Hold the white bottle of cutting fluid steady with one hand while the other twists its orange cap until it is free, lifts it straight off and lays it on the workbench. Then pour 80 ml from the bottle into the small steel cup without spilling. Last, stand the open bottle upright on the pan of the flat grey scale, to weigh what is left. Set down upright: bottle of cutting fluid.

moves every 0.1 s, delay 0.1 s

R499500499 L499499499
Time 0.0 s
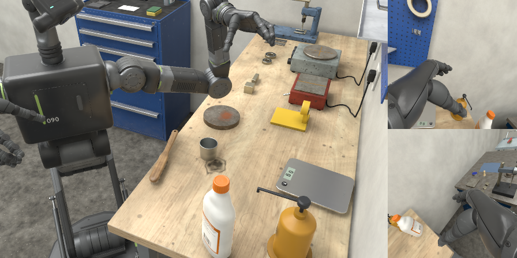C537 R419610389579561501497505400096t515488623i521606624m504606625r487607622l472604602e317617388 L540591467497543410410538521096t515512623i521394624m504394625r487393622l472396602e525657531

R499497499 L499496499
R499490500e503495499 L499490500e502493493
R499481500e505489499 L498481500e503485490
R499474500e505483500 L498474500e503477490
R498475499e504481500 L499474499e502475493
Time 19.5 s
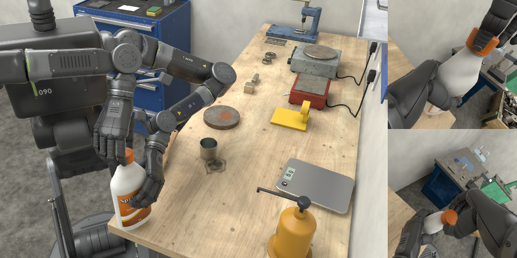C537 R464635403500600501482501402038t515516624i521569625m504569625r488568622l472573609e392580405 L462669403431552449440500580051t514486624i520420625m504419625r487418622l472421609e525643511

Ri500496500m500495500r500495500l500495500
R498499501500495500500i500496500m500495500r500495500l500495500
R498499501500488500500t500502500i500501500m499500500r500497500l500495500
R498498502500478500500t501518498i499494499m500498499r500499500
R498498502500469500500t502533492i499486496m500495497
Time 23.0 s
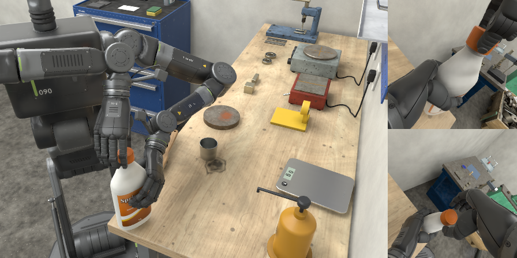C537 R464635403500600500493500400052t515513624i521581625m504580625r488581622l472583609e390579403 L462669403431552449440500580051t515486624i521420625m504419625r487419621l472422609e525643511

hold
hold
hold
R499499501500500500500t499505500i500495500m500495500r500495500l500496500
R499499501500501500500
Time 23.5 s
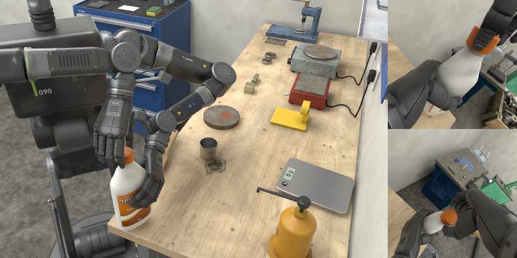C537 R464634403500600500483500401051t515514624i521580625m504580625r488581622l472583609e392579405 L462669403431552449440501580051t515486624i521420625m504419625r487419621l472422609e525643511

Ri500495500m500495500r500495500l500496500
Rt500504500i500495500m500495500r500495500l500496500
Ri500495500m500495500r500495500l500496500 Lt503458486l501503500
Rt500499500i500496500m500495500r500495500l500496500
R498499500i500496500m500495500r500494500l500496500
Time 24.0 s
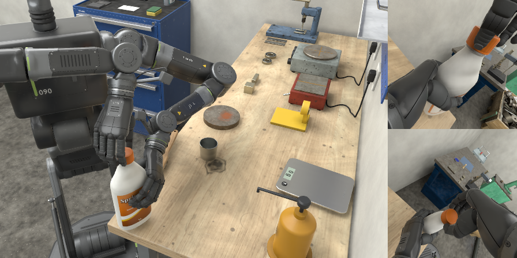C537 R464635404500600501482501402037t515519624i521572625m504571625r488572622l472576609e392579405 L462669403431552449440500580051t515486624i521420625m504419625r487419621l472422609e525643511

Ri500496500m500495500r500494500l500496500
Ri500496500m500495500r500494500l500495500
R498499501500499500500i500496500m500498500r500494500l501495500
R498499501500495500500i500495500m500501500r500494500l501494500
R498499502500488500500t501508499i500498499m500498499r500498500l500494500
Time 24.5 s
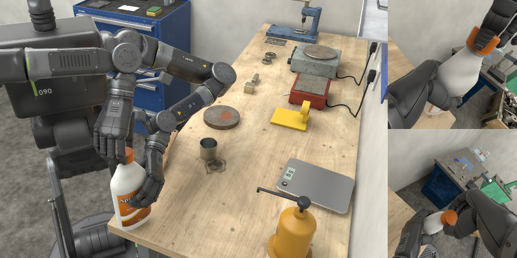C537 R464635403500600501483501401036t515516624i521567625m504566626r488563622l472569610e392579405 L462669403431552449440501580051t515486624i521420625m504419625r487418621l473422609e525643511

R498498502500478500500t502524495i500490497m500493498
R498498502500469500500t502532492i500486495m500491497
R498498501500461499500i499484495
R498499502500454499500t501530492i499482495m501489497r500498500l500498500
R497499502500451499500t501531491i499480494m501488496
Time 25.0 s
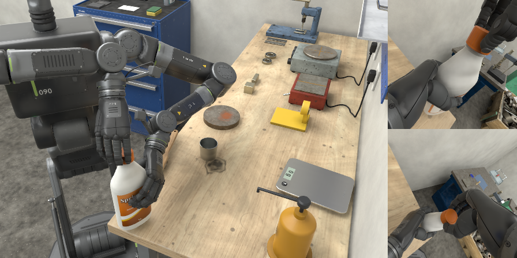C537 R464634404500600500531501405031t516520624i521568625m503566625r488562622l472563610e380579397 L462669403431552449440501580051t515486624i521420625m504419625r487418621l473422609e525643511

R497499502500450500500t501535489i500478493
R497499502500450500500t501538486i499476491m501486494
R498499502500451500500t502539485
R498499501500456499500
R498499501501463499500t501538486i500475491
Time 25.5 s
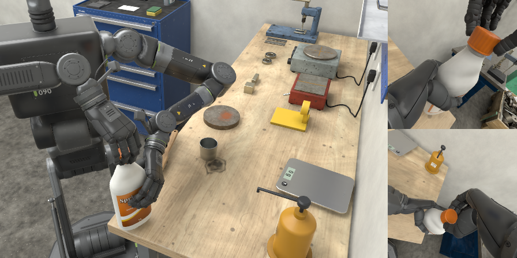C537 R463634404500600499592500461031t516521624i519568626m504566626r488560622l472562610e364589388 L462669403432552449440501580051t515486624i521420625m504419625r487418621l473422609e525643511

R497499501501471500500
R498498501501479500500
R498497501500488500500
R498496501
hold
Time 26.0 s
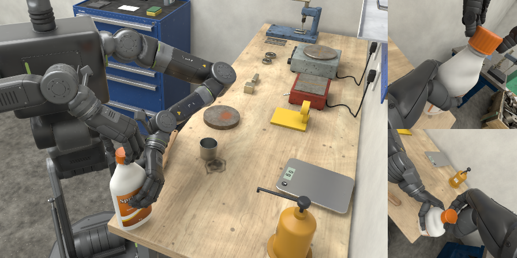C537 R463634404500600500600500498031t515521624i520568626m504566626r488560622l472562610e363594386 L462669403432552449440501580051t515486624i521420625m504419625r487418621l473421609e525643511

hold
hold
hold
hold
R498494501
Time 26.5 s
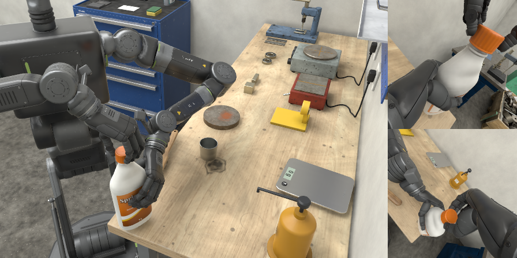C537 R463634404500600500600500498031t515521624i520568626m504566626r488560622l472562610e363594386 L462669403432552449440501580051t515486624i521420625m504419625r487418621l473421609e525643511

R498490501
R498485501 Ll499504501
R498482501t501538486m501485494
R498478501
R498476501 L500497501l500502500
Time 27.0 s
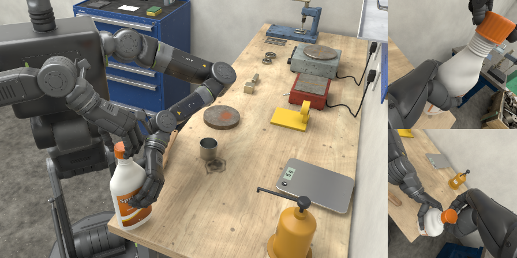C537 R463628404500600500600500498031t515521624i520568626m504566626r488560622l472562610e363591387 L462669403432552449440501580051t515486624i521420625m504419625r487418621l472422610e525643511

R498474501 L504495498
R499474501 L510493494501501499500
R499477501 L518489490
R498481501 L526486488502502498500
R498487501 L534482489503502497500
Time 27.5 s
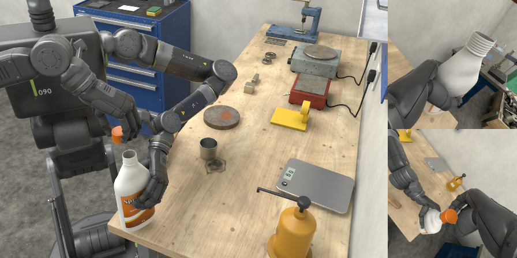C537 R463616404500600500600500498031t514521624i520568626m504567626r488560622l472562610e364586389 L467667400431553450441500581051t515486624i521420625m504419625r487418621l472421609e527637511

R498493501 L540478492504501496500
R499500501500501500500 L545474500505500495500
R499508502 L547471508505499495500
R500518504500502500500 L545469517506497494500l501503500
R501526504500503500500 L541469525506496494500
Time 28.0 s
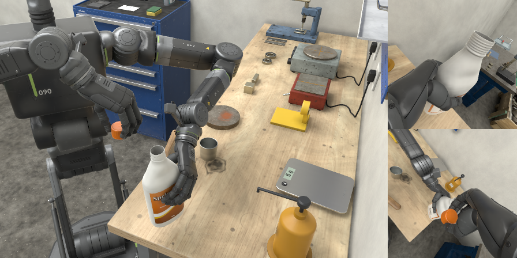C537 R463616404500600500600500497031t514521624i520568626m504567626r488560622l472562610e364586389 L486658398434560455442498582051t515486624i521420625m504419625r487418621l472421609e530624514

R503534505500504500500 L536472533507496494500
R504541504500505500500 L533474538506496494500
R505547506500506499500 L528477542506496494500
R505550506500507499500 L525479545506496494500
R505552506500506500500 L523481548507497494500e481478545
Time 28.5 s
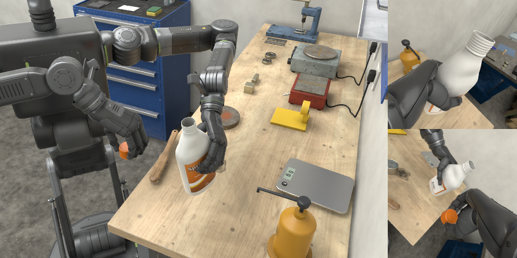C537 R466636406500600501599500489031t514521624i520568626m504567626r488560622l472562610e366595387 L507646417444571457436495576051t515486624i521420625m504419625r487418621l472421609e525608537

R505552506500506500500 L522484550507497494500e477481544
R506552506500506500500 L520487551506497495500
R506551506499507499500 L518491552506498495500
R506551505499507499500 L517493552506499495500
R505552505500506500500 L517496553506500495500
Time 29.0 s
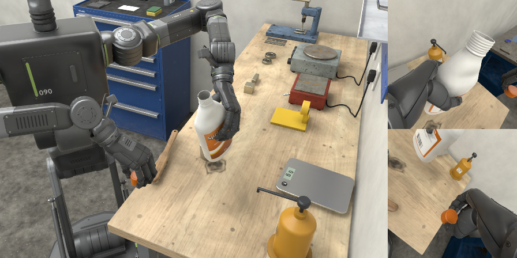C537 R470663409500600500597500478031t514521624i520568626m504567626r488560622l472562610e372608387 L518641442453580463432494573051t515486624i521420625m504419625r487418621l473421609e511598558

R505553505500506500500 L517500553505501495500
R504551504500505500500 L517504552505502495500
R503547503500504499500 L517508551505504495500e472507525
R502540502500503499500 L516512550505505495500
R500531501 L516517547505507496500
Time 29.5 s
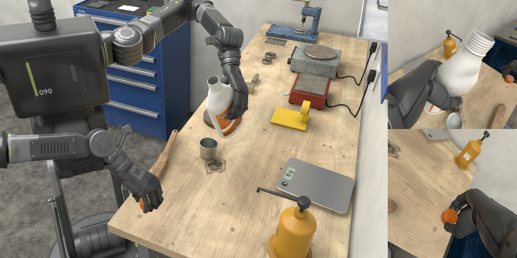C537 R473687411500600501595500470031t514521624i520568626m504567626r488560622l472562610e377620389 L526643466458586470433493574051t515486624i521420625m504419625r487418621l473421609e498597571

R499525500 L517523545505509496500
R499516500 L518527542504511496500
R499509499 L518531537503512496500
L516531529503513496500
L513529522502512497500
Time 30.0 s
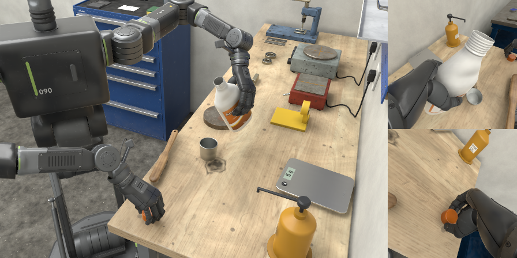C537 R473698411500600500595500469031t514521624i520568626m504567626r488560622l472562610e378628391 L536659490459590482446492584051t515486624i521420625m504419625r487418621l473421609e491606576

R499499499 L509522514501510497500
L507517509501508498500
L504508504
L501501501501502499500
hold
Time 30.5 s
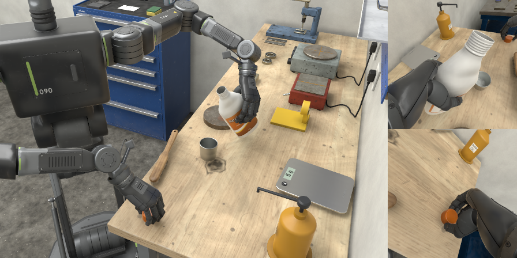C537 R473698411500600500595500469031t514521624i520568626m504567626r488560622l472562610e378628391 L540669496459591488458493590051t515486624i521420625m504419625r487418621l473421609e494610575

hold
hold
hold
hold
R500500499 L500496498
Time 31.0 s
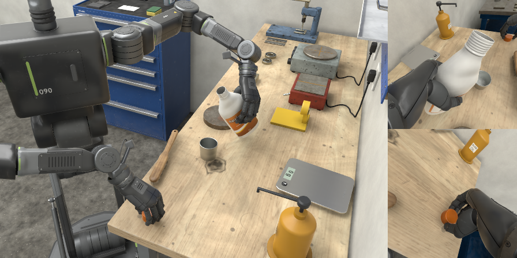C537 R473698411500600500595500469031t514521624i520568626m504567626r488560622l472562610e378628391 L540669496459591489458492591051t515486624i521420625m504419625r487418621l473421609e494610575

hold
hold
hold
Rt500529492i500481494m501488495 L500497500501500497500
R499500499t500510498i500493498m500496498 L501498500502500495500
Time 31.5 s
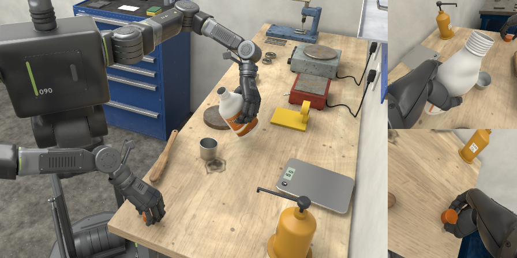C537 R473699411500600500595500469031t514521624i520568626m504567626r488560622l472562610e378628391 L540669496460591489458492590051t515486624i521420625m504419625r487418621l473421609e494610575

Rt500499500i500501500m500501500r500501500l500501500 L503499501503500494500
R499499499t501499500i500502500m500501500r500502500l500502500 L504499502504500492500
R498494500t501499500i500502500m500502500r500503500l500503500 L505500503505500491500
R498487500t500499500i500502500m500502500r500503500l500503500 L506500504506500489500
R497479499t500497500i500505500m500506500r500507500l500507500 L506500503507500489500
